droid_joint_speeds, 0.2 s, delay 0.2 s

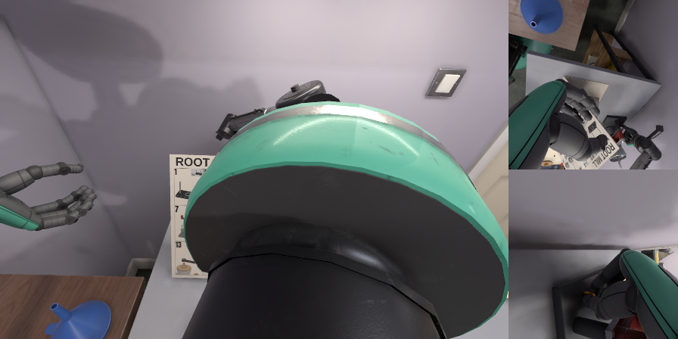R joints 32 85 -63 59 69 -88 90, 172 -725 39, -40 27 -87, -51 -86 -3, 0, tips 15 39 124, 17 51 125, 6 45 63, -10 41 57, -22 41 51. L joints 82 -4 -75 66 103 -68 140, 419 -286 283, -27 -95 -17, 1 -18 98, 30, tips 15 -24 124, 21 -69 126, 4 -69 125, -12 -70 122, -28 -72 109. Torso joints 336. Base. Head -73 38. Camera 44 -83 565, 20 -76 -62, -96 -29 4

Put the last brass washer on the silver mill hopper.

[0.05, 0.06, 0.05, 0.05, -0.02, -0.09, -0.04, 1.00, 0.000, 0.000, 0.000, 0.000, 0.000, 0.000, 0.000, 0.000, 0.000, 0.000, 0.000, 0.000, 0.000, 0.000, 0.000, 0.00, 0.00, 0.00, 0.00, 0.00, 0.00, 0.00, 0.69, 0.000, 0.000, 0.000, 0.000, 0.000, 0.000, 0.000, 0.000, 0.000, 0.000, 0.000, 0.000, 0.000, 0.000, 0.000, 0.000, 0.000, 0.000, 0.00, 0.00, 0.00]
